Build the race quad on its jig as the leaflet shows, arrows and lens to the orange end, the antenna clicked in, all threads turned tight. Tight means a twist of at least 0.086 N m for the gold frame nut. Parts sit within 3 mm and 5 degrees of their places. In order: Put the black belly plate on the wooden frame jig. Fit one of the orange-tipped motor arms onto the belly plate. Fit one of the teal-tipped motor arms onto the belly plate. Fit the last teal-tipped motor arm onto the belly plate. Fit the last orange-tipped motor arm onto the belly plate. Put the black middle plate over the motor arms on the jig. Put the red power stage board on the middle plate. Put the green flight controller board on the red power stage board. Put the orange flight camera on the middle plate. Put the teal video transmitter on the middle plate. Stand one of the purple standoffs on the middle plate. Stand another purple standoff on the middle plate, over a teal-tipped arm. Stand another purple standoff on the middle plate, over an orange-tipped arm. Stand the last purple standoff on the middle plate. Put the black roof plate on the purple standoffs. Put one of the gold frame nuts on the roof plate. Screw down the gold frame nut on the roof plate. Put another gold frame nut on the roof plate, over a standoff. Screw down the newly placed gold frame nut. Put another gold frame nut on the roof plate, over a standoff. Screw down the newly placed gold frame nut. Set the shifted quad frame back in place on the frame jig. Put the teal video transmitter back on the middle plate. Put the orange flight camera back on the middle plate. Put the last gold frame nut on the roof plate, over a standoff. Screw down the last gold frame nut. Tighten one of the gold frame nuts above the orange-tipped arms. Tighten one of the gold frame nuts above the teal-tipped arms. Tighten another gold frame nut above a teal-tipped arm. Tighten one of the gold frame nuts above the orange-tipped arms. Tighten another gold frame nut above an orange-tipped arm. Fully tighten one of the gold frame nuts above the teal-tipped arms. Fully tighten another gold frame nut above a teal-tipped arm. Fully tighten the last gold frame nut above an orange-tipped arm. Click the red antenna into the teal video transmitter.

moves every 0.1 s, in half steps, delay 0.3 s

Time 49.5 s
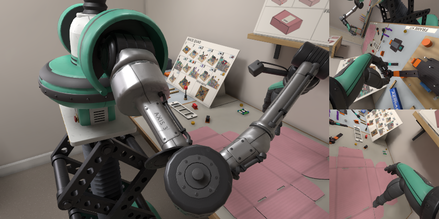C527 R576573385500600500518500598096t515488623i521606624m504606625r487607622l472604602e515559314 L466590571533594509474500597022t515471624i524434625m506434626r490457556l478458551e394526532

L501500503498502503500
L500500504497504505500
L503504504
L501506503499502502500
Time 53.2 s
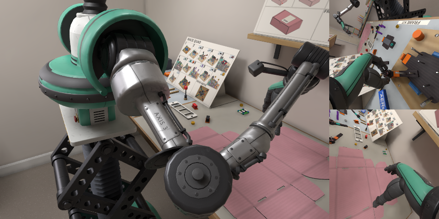C527 R576573385500600500518500598096t515488623i521606624m504606625r487607622l472604602e515559314 L466606572530595506476501597022t515471624i524434625m506434626r490457556l478458551e400530535

hold
Lt500492498i499504499m500506497
hold
L500502500
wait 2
Lt500494499m500504499
Lt500498500i500501500m500501500
Lt500501500i500499500m500499500
Lt500501500i500498500m500499500
Lt500502500i500498500m500498500
Lt500502500i500497500m500498500
Lt500506500i500494500m500494500r500501501l500501501
Lt500509500i500492500m500492500r500502504l500500503
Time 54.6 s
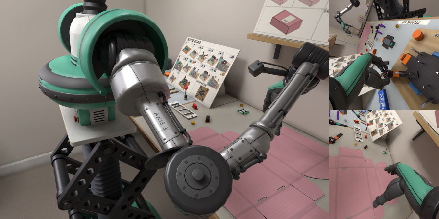C527 R576573385500600500518500598096t515488623i521606624m504606625r487607622l472604602e515559314 L466606572530595506476501597025t515473625i524433625m506433625r490457556l478458551e401530535

Lt500507500r500501504l500501504
Lm500496500l501502506
Lr500501505l501502503
Lr500501505l500500502
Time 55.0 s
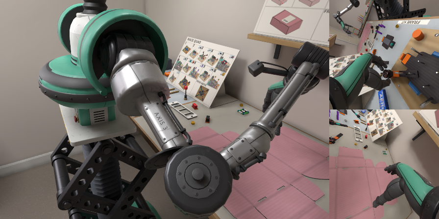C527 R576573385500600500518500598096t515488623i521606624m504606625r487607622l472604602e515559314 L466606572530595506476501597037t515479625i524427625m506427625r490459558l478458552e401530535

Ll500500502
Lr500500502
L500498500l501501502
L500490500
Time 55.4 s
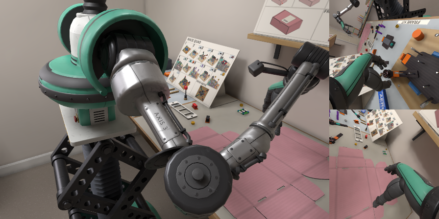C527 R576573385500600500518500598096t515488623i521606624m504606625r487607622l472604602e515559314 L466606572530595506476501597044t515483625i524424625m506424625r490460564l478460557e401530535

L500476500
L498454499
L503436495499500502500
L521432480498502508500
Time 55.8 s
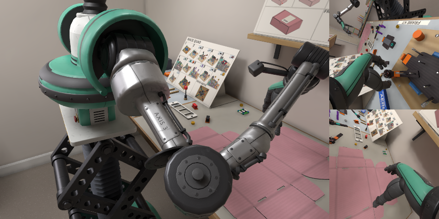C527 R576573385500600500518500598096t515488623i521606624m504606625r487607622l472604602e515559314 L466605572530595506476501597044t515483625i524424625m506424625r490460566l479461560e400530535

L544440458497506514500
L569468438496510523500
L587500423496512528500
L595516418497512530500
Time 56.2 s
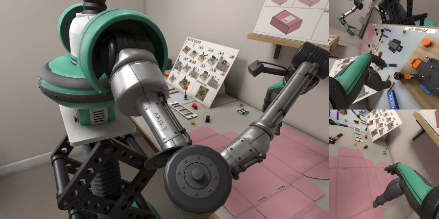C527 R576573385500600500518500598096t515488623i521606624m504606625r487607622l472604602e515559314 L469592569527596505477501597044t515483625i524424625m506424625r490460566l479461560e398528534

L586522425496512528500
L561536445498508520500
L534550469499504511500
L512546486
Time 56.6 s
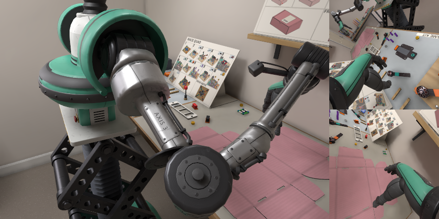C527 R576574385500600500518500598096t515488623i521606624m504606625r487607622l472604602e515559314 L487592553507600501485500599044t515483625i524424625m506424625r490460566l479461560e410532538

L502530497
L498514499
L500504500
hold
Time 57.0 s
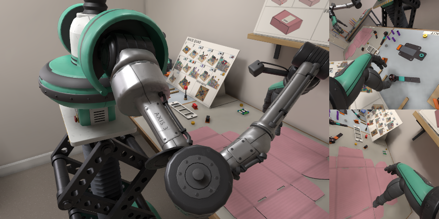C527 R576573385500600500518500598096t515488623i521606624m504606625r487607622l472604602e515559314 L493601547500600500488500599044t515483625i524424625m506424625r490460566l479461560e421537539

hold
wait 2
L502508501
L503518502
L506528501
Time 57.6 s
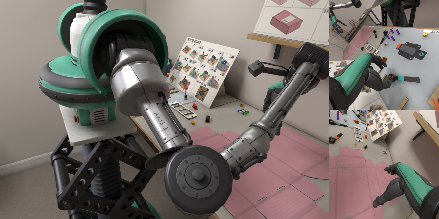C527 R576573385500600500518500598096t515488623i521606624m504606625r487607622l472604602e515559314 L493602547500600500488500599044t515483625i524424625m506424625r490460566l479461560e421537539

L507536504
L503536502
L502530501
L500524500
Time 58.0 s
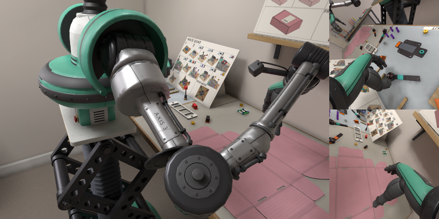C527 R576573385500600500518500598096t515488623i521606624m504606625r487607622l472604602e515559314 L494606547500600500488500599044t515483625i524424625m506424625r490460566l479461560e422539539

L500520500
hold
hold
L500500500500502500500
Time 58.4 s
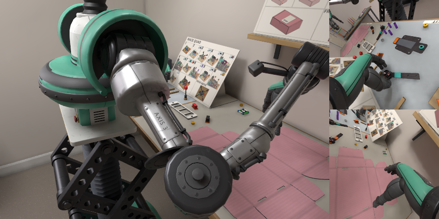C527 R576573385500600500518500598096t515488623i521606624m504606625r487607622l472604602e515559314 L494613548500600500488500599044t515483625i524424625m506424625r490460566l479461560e424541539

hold
hold
L500498500t500496499i500502500m500503500
Lt500494499i500504500m500505500
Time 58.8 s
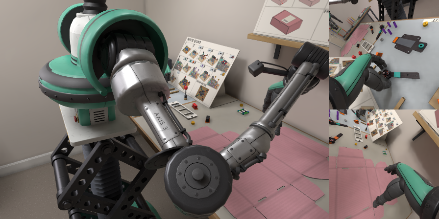C527 R576573385500600500518500598096t515488623i521606624m504606625r487607622l472604602e515559314 L494614547500600500489500599044t515483625i524424625m506424625r490460566l479461560e425542539

Lt500495500i500504500m500505500
Lt500496500i500504500m500505500
Lt500497500i500504500m500505500
Lt500496500i500504500m500505500
Li500504500m500505500
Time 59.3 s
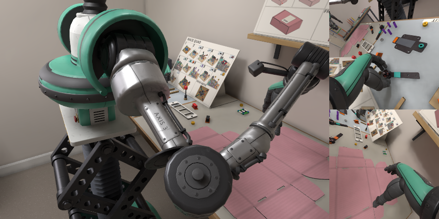C527 R576573385500600500518500598096t515488623i521606624m504606625r487607622l472604602e515559314 L494614547500600500489500599035t515478624i524428625m506429625r490460566l479461560e425542539

Lt500497500i500504500m500505500
Lt500496500i500504500m500505500
Lt500501500i500504500m500499500
Li500504500
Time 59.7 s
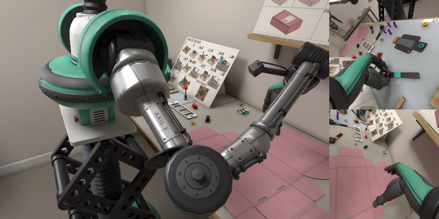C527 R576573385500600500518500598096t515488623i521606624m504606625r487607622l472604602e515559314 L494614547500600500489500599025t515474624i524433625m506434625r490460566l479461560e425542539

Lt500496499i500500499m500503499
Lt501490498i500501499m500506498r500500498l500500498
Lt501492499i499500500m500504499r500500497
Li499502500m500504499r500500497l501500497
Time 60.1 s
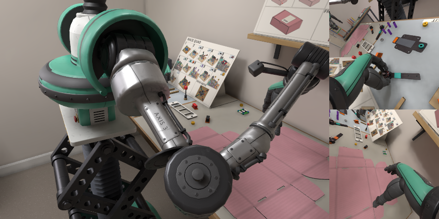C527 R576573385500600500518500598096t515488623i521606624m504606625r487607622l472604602e515559314 L494614547500600500489500599025t515475625i524437625m506434626r490460566l479461560e425542539

Lr500500497
Li500503499r500500497l501499498
Lt500493498r500500497l500500498
Lr500499498l500500498
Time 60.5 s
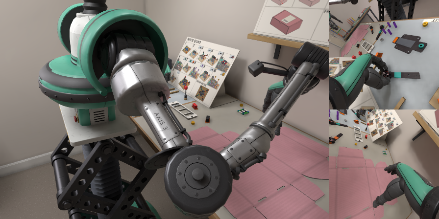C527 R576573385500600500518500598096t515488623i521606624m504606625r487607622l472604602e515559314 L494614547500600500489500599023t515473625i523435625m506436626r490460563l479461557e425542539

L500498500m500505498r500499498l500499498
L500490500
L500478500t500492498r500499498l500499498
L496458503500496500500e488480505
L490440510500492500500e475470504
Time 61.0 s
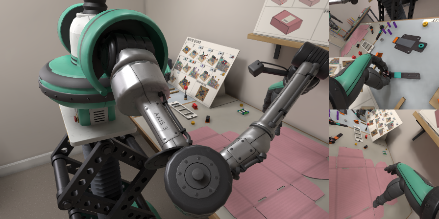C527 R576573385500600500518500598096t515488623i521606624m504606625r487607622l472604602e515559314 L494614547500600500489500599022t515473624i524436625m506436626r490459560l479460554e425542539

L474430529500476500500r499499499l500499499
L462432547500460500500t500491498
L451448562500450500500i499503499r500499499
L446466568499444502500r500499499
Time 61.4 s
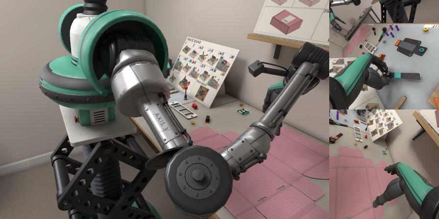C527 R576574385500600500518500598096t515488623i521606624m504606625r487607622l472604602e515559314 L494606549500600500486500599022t515473624i524436625m507436625r490459558l478459552e422538540

L444478572499442502500t501491498l500500499
L444480572500442500500
L445478570500444500500
L445476570500444500500
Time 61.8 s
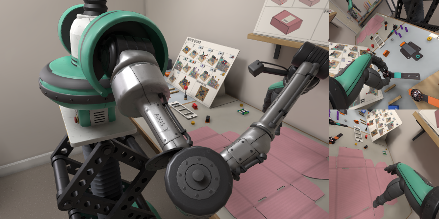C527 R576573385500600500518500598096t515488623i521606624m504606625r487607622l472604602e515559314 L484594561500600500453500588022t515473624i523436625m507436625r490457557l478458552e409532538

L446478571500442500500
L446478571500442500500
L444478572500442500500
L444478572500442500500
